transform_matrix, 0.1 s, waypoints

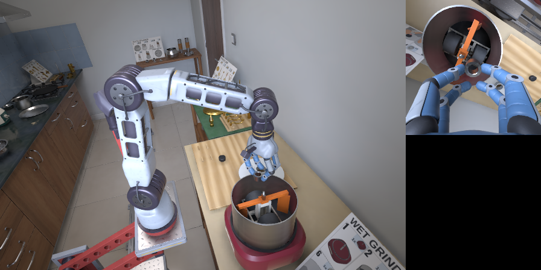R 687 -164 317, 1 -1 -100, -46 89 -1, 26, tips 18 -21 146, 18 21 146, -18 13 143, -18 -12 144. Base. Camera 419 -671 870, 14 81 -56, 96 -25 -12
matrix: -0.889 -0.458 0.006 0.687 -0.458 0.889 -0.005 -0.164 -0.003 -0.008 -1.000 0.317; gripper: 0.026; thumb: 0.018 -0.021 0.146; index: 0.018 0.021 0.146; middle: -0.018 0.013 0.143; ring: -0.018 -0.012 0.144
base: 0.000 0.000 0.000

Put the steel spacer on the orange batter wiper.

matrix: -0.890 -0.455 0.003 0.691 -0.455 0.890 -0.010 -0.195 0.003 -0.010 -1.000 0.300; gripper: 0.012; thumb: 0.018 -0.015 0.145; index: 0.018 0.013 0.144; middle: -0.018 0.012 0.143
